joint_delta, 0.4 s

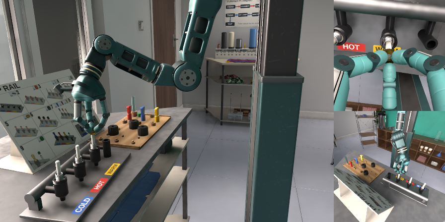R joints -18 8 111 27 -89 141, 421 164 145, 0 0 -100, -44 -90 0, 8, tips 0 -12 151, 11 6 151, -11 6 151. Torso joints 741. Base. Camera 43 930 439, 18 -94 -29, -98 -18 -3

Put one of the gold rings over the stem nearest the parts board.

R500498495500506497493t500508496i490494494m510494494 B500500500
